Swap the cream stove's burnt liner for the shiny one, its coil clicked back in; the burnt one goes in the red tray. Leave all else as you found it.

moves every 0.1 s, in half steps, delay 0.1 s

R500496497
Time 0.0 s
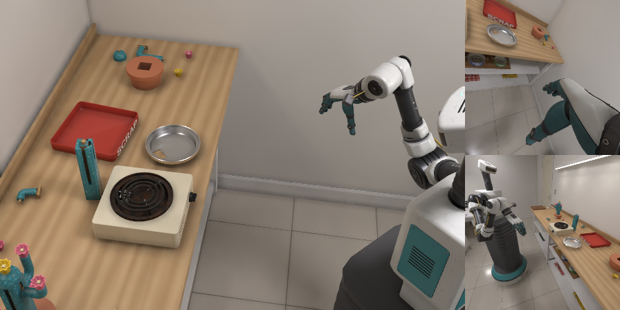C544 R583765562500600500439500579096t515488623i521606624m504606625r487607622l472604602e645778528

hold
Ri501500500r500489501l500498501
Ri502500500m501500500r500458494l502476507
Ri502500500m502500500r502437467l506446496
Rm502500500r503450447l507439468
Rr502477457l505462455
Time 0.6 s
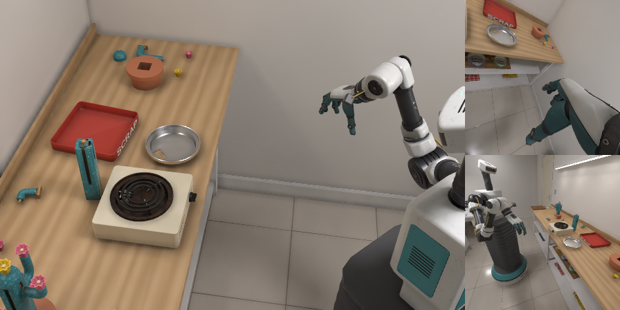C544 R583765562500600500439500579096t515488623i523605624m505606625r488562613l474577609e645777528

Rl501489465
Rl500500486
Rt500501500i501499500m500499500r500501495l500501494
R493496495500500506500t500512501i500485501m500488500
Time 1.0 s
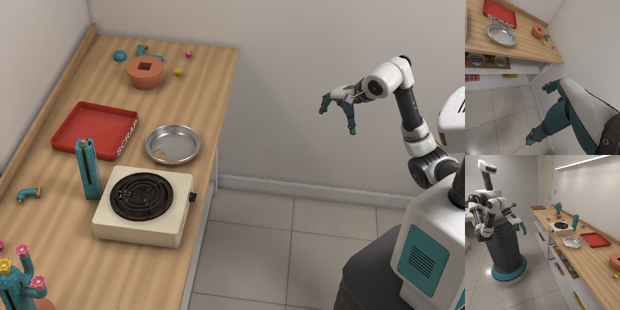C544 R583765562500600500439500579096t515488623i523606624m506606625r490539571l478538563e645777528

R485492492498500513500i500485501
R476488489495500521500t500514501i500487500m500488500
R468486486491502529500t500512500i500489500m500488500
R461490481483502537500t500512500i500495500m500488500
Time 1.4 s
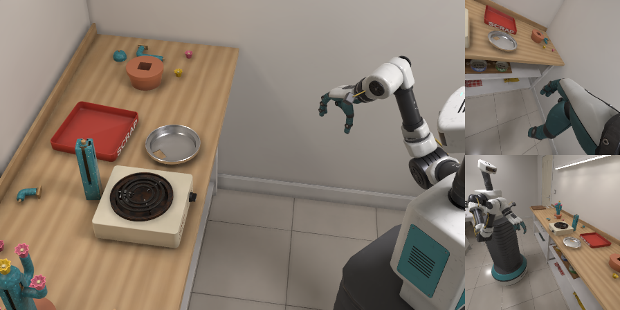C544 R580764561492600498439497579077t515500624i523590625m506594625r490540566l478539560e646778527

R456494475474504545500t500506500i500495500m500495500
R456498469462506553500t500504500i500497500m500495500
R461504465450510556500t500511499i500493500m500495499r500500499l501500498
R471510467436516555500t500501500i500499500m500499500r501500500l501500499
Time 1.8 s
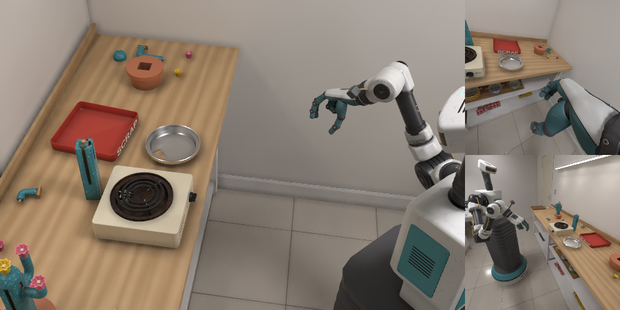C544 R571763556463591483443493582058t515511624i523583625m506584625r490540566l478539560e651780526

R480514472427520553500t501514499i500493500m500493499r500500498l500500498
R494518484421524550500t500496500i500502500m500501500r500500501l500500501
R504520496414528548500r500500501l500500501
R518522511410532546500r500500501
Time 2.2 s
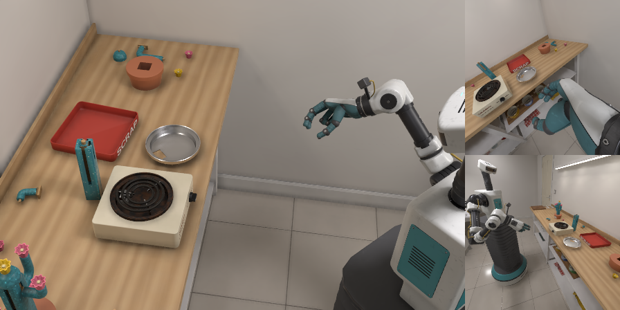C544 R565765550431556454453514587043t516520624i523577625m506578625r490540565l479539559e662785519

R526522525407538543500
R539522543406542542500
R549520558403546542500
R561520574404548543500
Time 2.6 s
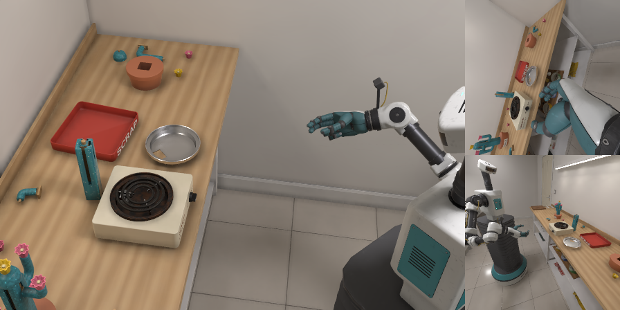C544 R569767556410500456464555575054t515513624i523581625m506581625r490540566l479539560e676789511

R568518584407550543500
R579516593413552547500
R587510599415554549500
R594504604417556554500
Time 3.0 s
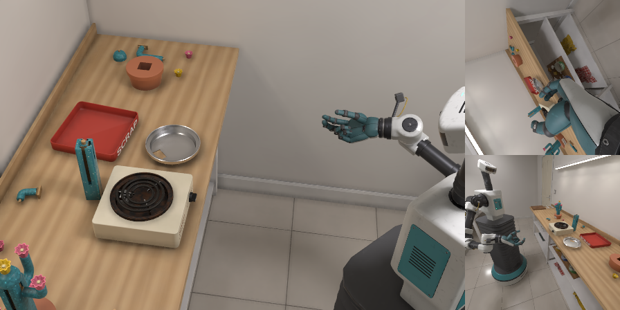C544 R583770574410457503462583542054t515513624i523581625m506582625r490540566l479539560e687788504

R598496606421556558500
R600488601426554564500
R600480599430552569500
R592474587437548568500
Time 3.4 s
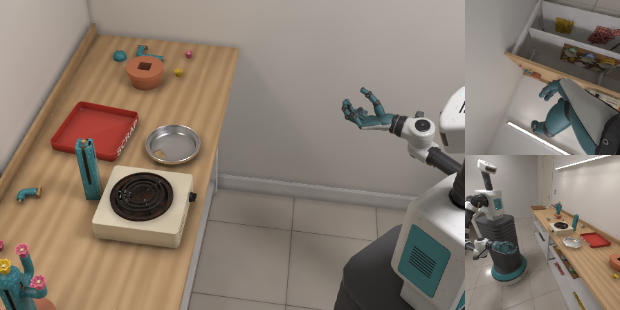C544 R605770598442445560440578514054t515513624i523581625m506582625r490540566l479539560e693785502

R578470572447542564500
R569468562454540563500
R560468554459538562500
R556466550461536565500
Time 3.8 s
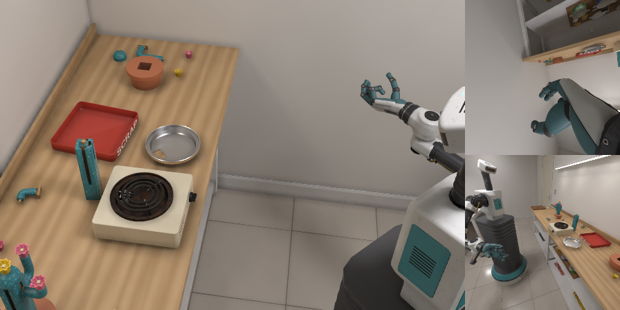C544 R624767615488460591414549510054t515513624i523581625m506582625r490540566l479539560e695782505

R553464544461534567500
R554462542458536579500
R548466535452538587500
R538472527450538591500
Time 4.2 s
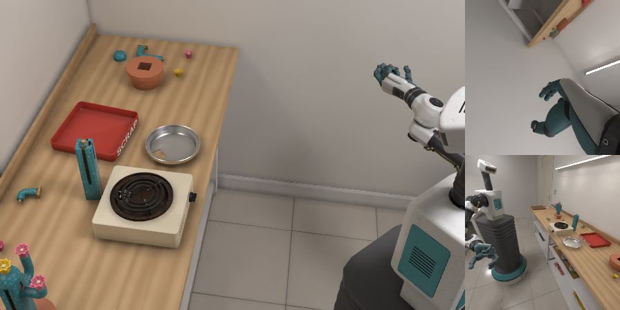C544 R638763625523491597403509524054t515513624i523581625m506582625r490540566l479539560e694780509

R528478516449534589500
R518488505448534585500
R510498493446534581500
R502512482442534576500
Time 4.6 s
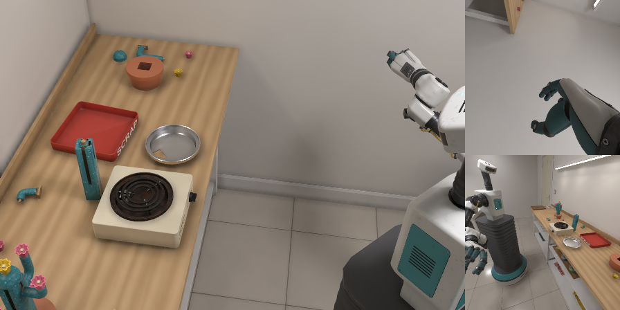C544 R645762629536543583421467551054t515513624i523581625m506582625r490540566l479539560e690776516

R499522469441534569500
R498536459436536563500
R500548449435536553500
R501552445438534542500
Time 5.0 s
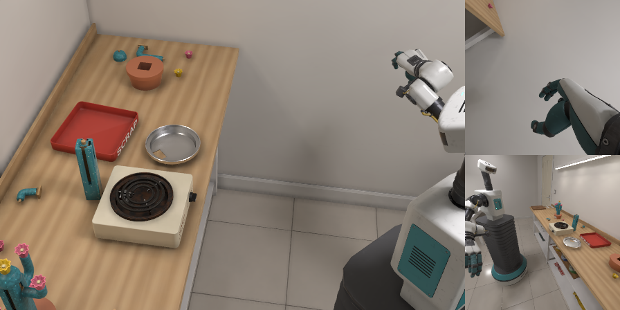C544 R645769622519585548455463582054t515513624i523581625m506582625r490540566l479539560e689772521

R506550446445530531500
R507540454455524519500
R508530464467518511500
R504516478481512506500
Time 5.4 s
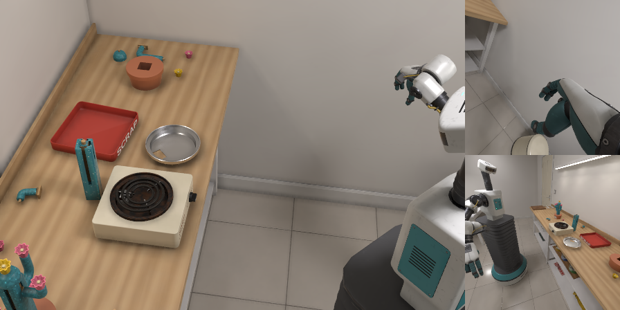C544 R645780611503599510481491598054t515513624i523581625m506582625r490540566l479539560e691769522

R502508487490506504500
hold
R499498496
R499496496499500499500
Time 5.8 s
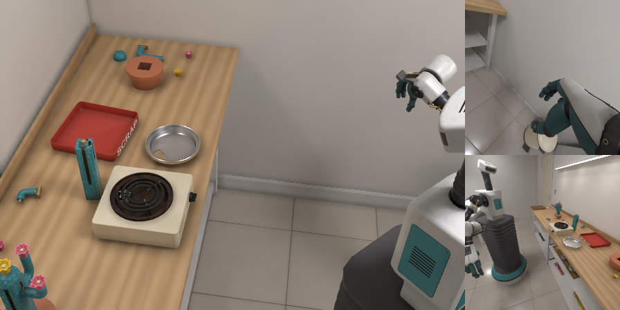C544 R646783608500600501486499599054t515513624i523581625m506582625r490540566l479539560e691768522

hold
hold
hold
hold
hold
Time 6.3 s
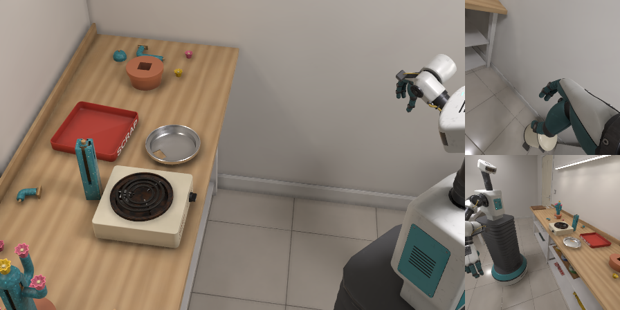C544 R646783607500600500486500599054t515513624i523581625m506582625r490540566l479539560e691768523

R497494497
hold
R499494496
hold
hold
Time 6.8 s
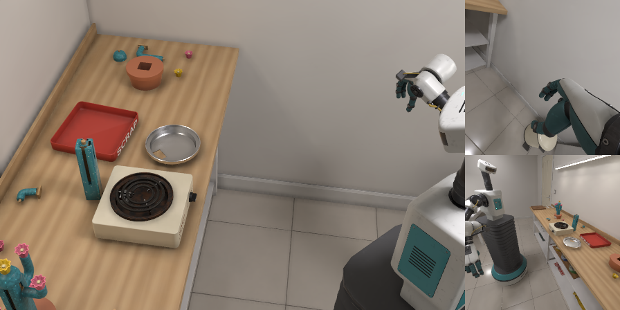C544 R646782607500600500486500599054t515513624i523581625m506582625r490540566l479539560e691768523

hold
hold
B501500504
B501499511
B502499520
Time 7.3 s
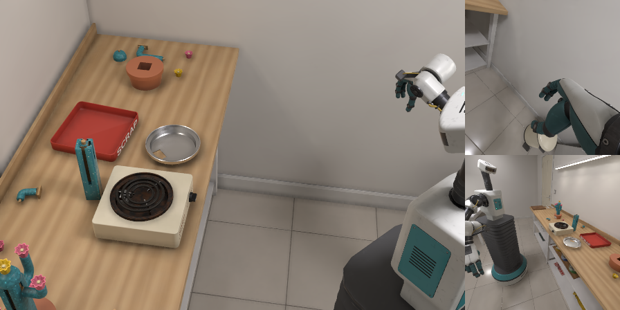C544 R645782607500600500485500599054t515513624i523581625m506582625r490540566l479539560e691768523

B504499528
B505498535
B506498543
B506498550
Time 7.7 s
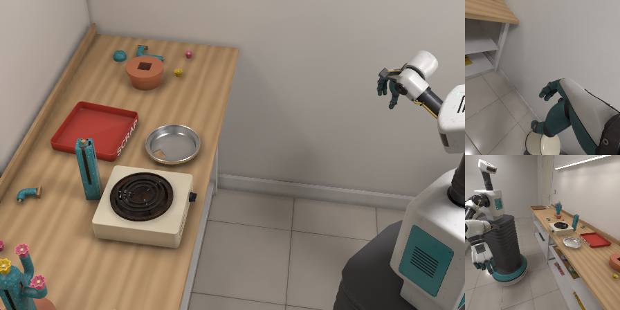C544 R629782611500600500477500597054t515513624i523581625m506582625r490540566l479539560e683768530

B507498557
B508497563
B509497569
B510496573
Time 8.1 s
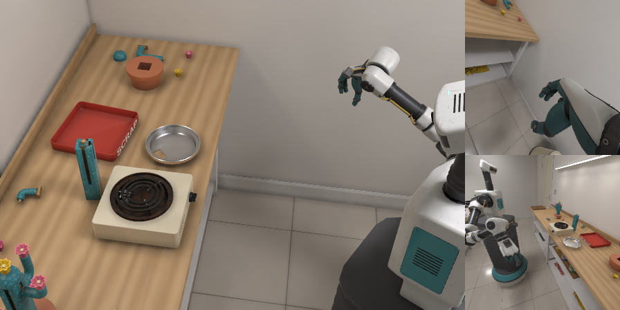C544 R597782613500600500461500592054t515513624i523581625m506582625r490540566l479539560e666768542

B511496578
B511496581
B511497583
B511497585
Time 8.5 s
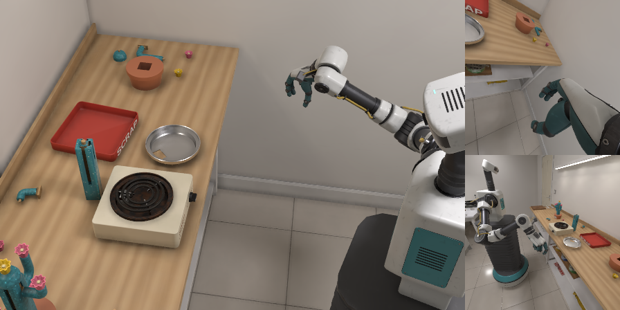C544 R555782608500600500441500581054t515513624i523581625m506582625r490540566l479539560e638768554

R499494496 B511497587
B511496587
B512496586
B511496583
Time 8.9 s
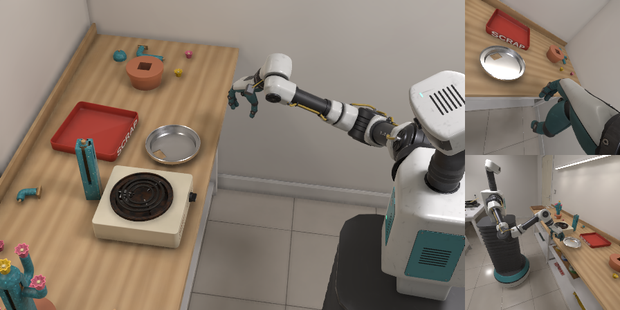C544 R511782591500600500423500563054t515513624i523581625m506582625r490540566l479539560e605768559

B511497582
B510497579
B510497575
B509497570
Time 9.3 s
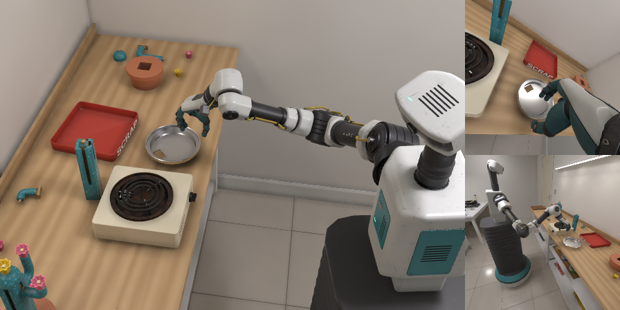C544 R475782565501600500410500543054t515513624i523581625m506582625r490540566l479539560e574768557

B509497565
B508497559
B507497553
B506498547
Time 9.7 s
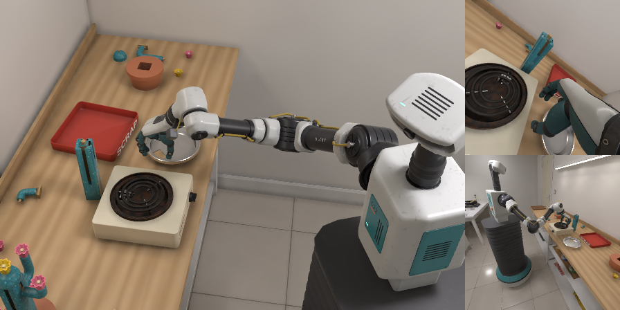C544 R452782540500600500403500526054t515513624i523581625m506582625r490540566l479539560e550768549

B505498538
B504499531
B503499523
B502499515
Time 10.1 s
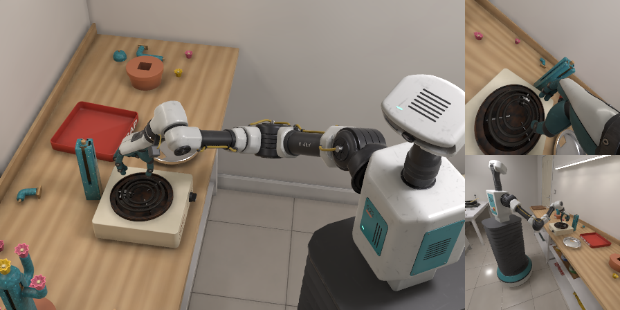C544 R441782523500600500401500515054t515513624i523581625m506582625r490540566l479539560e536768543

hold
hold
hold
hold
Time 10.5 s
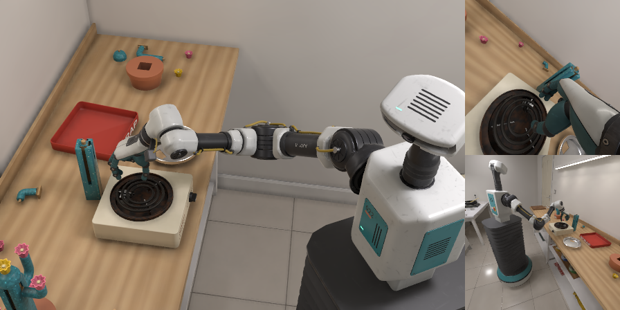C544 R439782521500600500401500514054t515513624i523581625m506582625r490540566l479539560e532768541

hold
hold
hold
R497496497
R493498495
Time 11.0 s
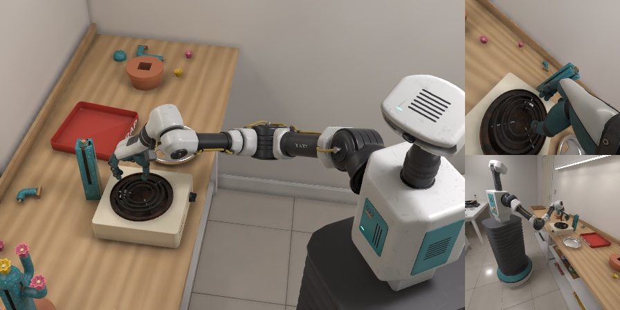C544 R439782521500600500401500514054t515513624i523581625m506582625r490540566l479539560e532768541

R485502492
R479504489500502500500
R481506488
R488506492
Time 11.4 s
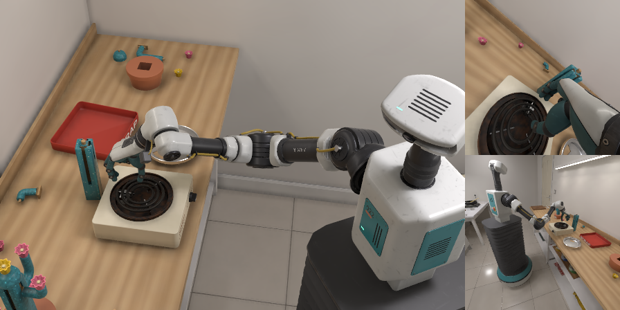C544 R435783519500600500401500514054t515513624i523581625m506582625r490540566l479539560e529771535

R496508498501500501500
R500510500
R503518500
R503526497
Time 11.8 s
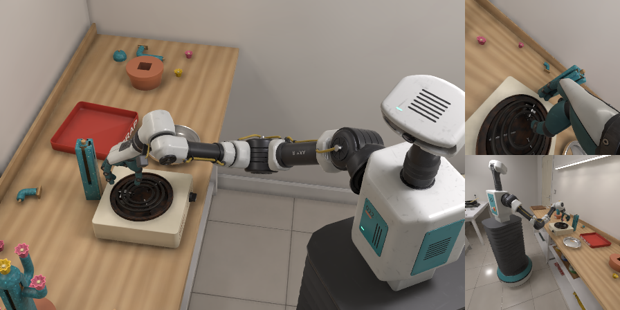C544 R434786519500600500401500514054t515513624i523581625m506582625r490540566l479539560e528773532

R503532497
R501532499
R501528499
R503524497
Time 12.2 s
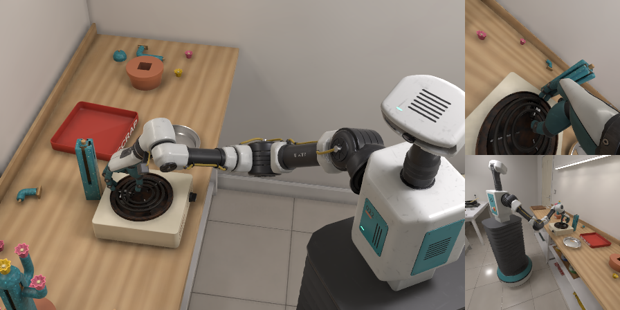C544 R434793519500600500401500514054t515513624i523581625m506582625r490540566l479539560e530776532

R503514497
R503504500
hold
R503498500
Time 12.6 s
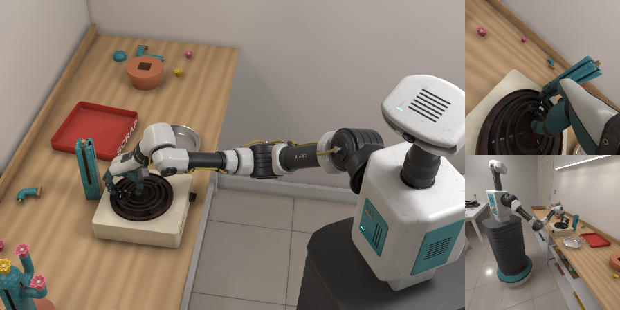C544 R434796519500600500401500514054t515513624i523581625m506582625r490540566l479539560e532777531

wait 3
Rt500506500i500495500m500496500
hold
Ri500495500m500496500
Rt500504500i500498500m500496500
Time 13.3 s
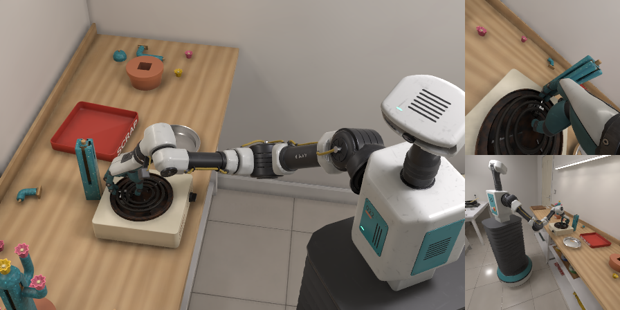C544 R434796519500600500401500514047t515517624i523578625m506579625r490540566l479539560e532777531

Rt500503500i501500500m500496500
Rt500503500i500501500m500501500
Rt500507499i500495499m500496499
Rt502527493i498485497m500486496r500500497l500500498
Rt505543483i498476494m500477492l501500497
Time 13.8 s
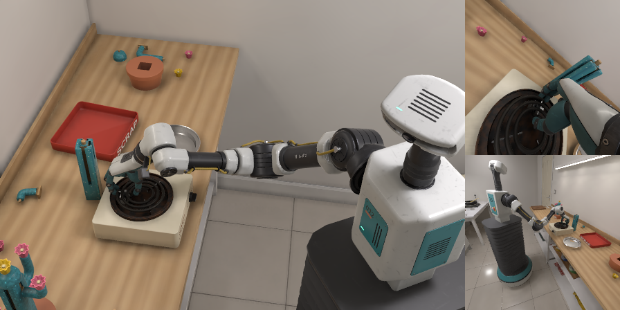C544 R434796519500600500401500514042t515520624i524577625m506577625r490540566l479539560e532777531

Rt506546478i497473492m499474490r500500497
Rt506547477i497472492m499473490r500500497l501501497
Rr500500497
Rr500500497l500500498
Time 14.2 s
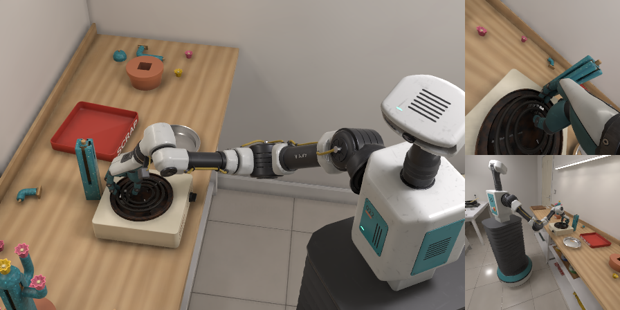C544 R434796519500600500401500514037t515524624i524575625m505575625r490540563l479539556e532777531

Rm500473489r500500497l500500498
hold
Rr500501497l500501498
hold
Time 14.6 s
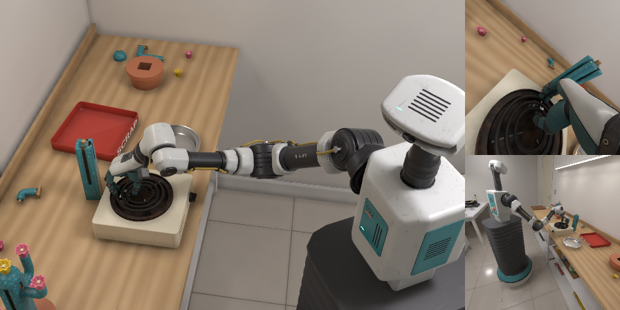C544 R434796519500600500401500514037t515524624i524575625m506575625r490540559l479540553e532777531

R503496497
R503494497r499501499l500501499
R503490497
R503486497
R503480497r500501499l500500499
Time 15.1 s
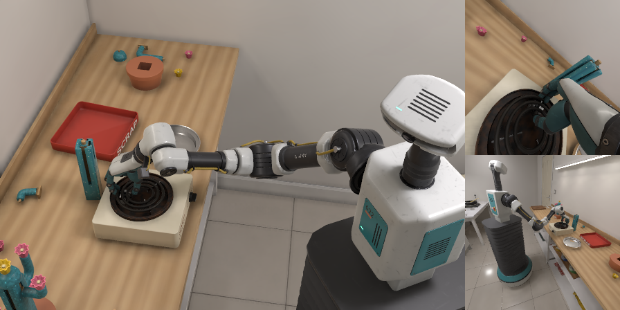C544 R434796519501600500401500515037t515524624i524575625m506575625r490542557l478542552e532777531

R503474497
R503468497
R504474499
R501472499
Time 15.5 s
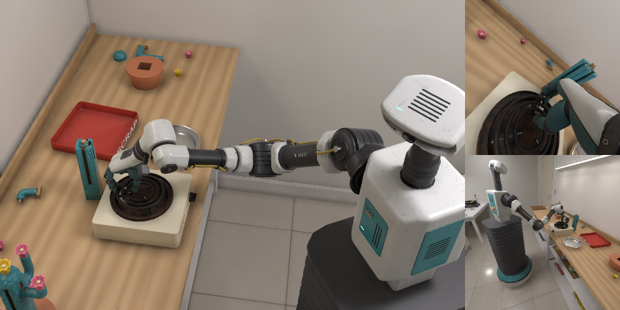C544 R434792519500600500401500514037t515523624i524574625m506575625r490542556l478541551e531776532

R500472500
R501476499
R503482500
R503486497t507547476r500501500
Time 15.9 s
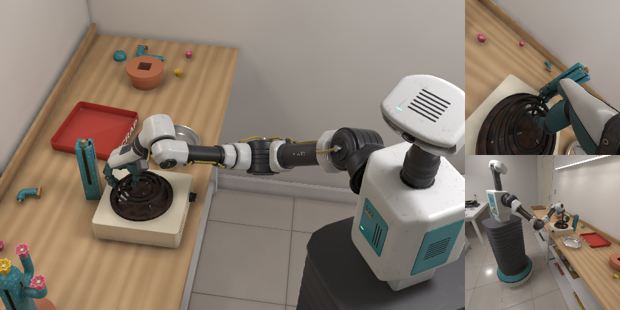C544 R434788519500600500401500514037t515523624i524574625m506575625r490542556l478541551e529775532

hold
hold
hold
R503488497
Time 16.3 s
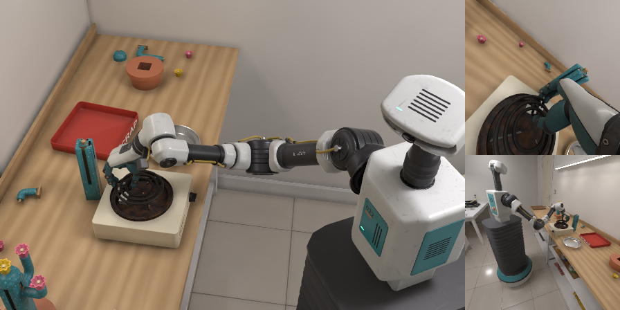C544 R434787519500600500401500514037t516523624i524574625m506574625r490543556l478541551e529774532

R500480492
R496476477
R492478461
R486484440
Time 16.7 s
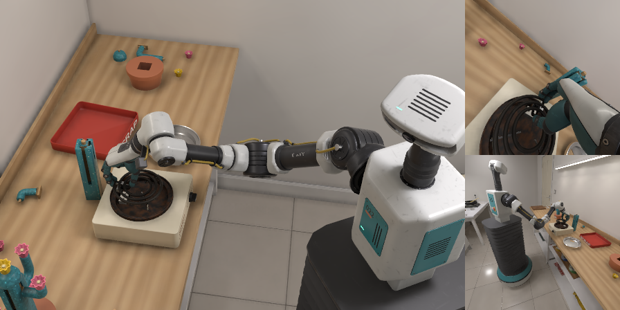C544 R433785516500600500401500514037t516523624i524574625m506574625r490543556l478541551e527775529

R480486421501500501500
R477492403
R474494391
R473498387501500501500
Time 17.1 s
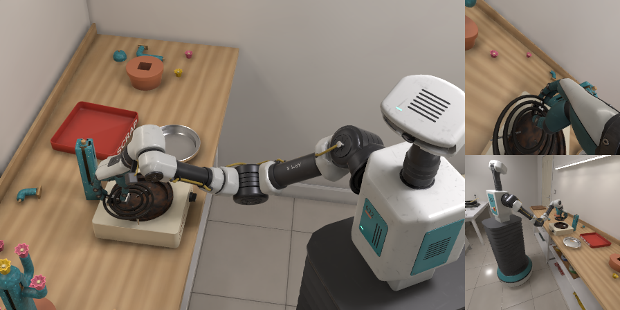C544 R428783500499600500401499514037t516523624i524574625m506574625r490543556l478541551e520779510

R472504388
R476524395501500501500
R477546405
R483560424501500501500
